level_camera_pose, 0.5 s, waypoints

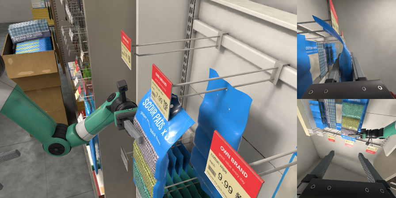R -302 431 366, 93 -36 4, -4 0 100, 80. L 7 358 402, 35 -28 -90, -93 -1 -36, 26. Base. Camera 1752, 2 54 84, 100 -3 0
R425608341593464504496500600080 L502589351535472410407499464026 B500500500

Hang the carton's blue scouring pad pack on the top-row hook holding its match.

L502589351535472410407500464024
